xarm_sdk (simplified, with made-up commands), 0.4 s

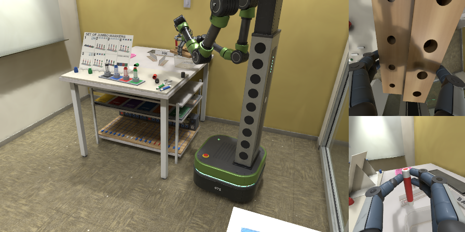R 641 -284 995, 99 -12 0, -12 -99 0, 12, tips 0 -15 145, 12 14 147, -12 15 146. L 469 -113 936, 2 1 -100, -38 -92 -2, 104, tips 0 62 146, 12 -59 147, -12 -59 147. Base. Camera -451 1737 1437, 43 -78 -45, -87 -49 2
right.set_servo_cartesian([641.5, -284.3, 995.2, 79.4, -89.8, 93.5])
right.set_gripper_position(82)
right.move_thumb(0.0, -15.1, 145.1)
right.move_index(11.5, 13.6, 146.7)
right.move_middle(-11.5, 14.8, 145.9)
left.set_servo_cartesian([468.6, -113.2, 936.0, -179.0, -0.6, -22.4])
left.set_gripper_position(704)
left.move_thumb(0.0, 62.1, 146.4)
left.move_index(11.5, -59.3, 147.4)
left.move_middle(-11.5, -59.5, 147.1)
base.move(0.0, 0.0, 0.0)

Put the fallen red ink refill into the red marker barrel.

right.set_servo_cartesian([640.8, -284.1, 995.9, 60.0, -89.8, 112.9])
right.set_gripper_position(0)
right.move_thumb(0.0, -6.5, 141.7)
right.move_index(11.5, 6.0, 144.0)
right.move_middle(-11.5, 9.2, 143.8)
left.set_servo_cartesian([467.8, -113.2, 937.9, -179.1, -0.7, -22.4])
left.set_gripper_position(605)
left.move_thumb(0.0, 28.6, 147.8)
left.move_index(11.5, -21.5, 146.1)
left.move_middle(-11.5, -20.1, 145.0)
base.move(43.9, -30.9, 2.7)
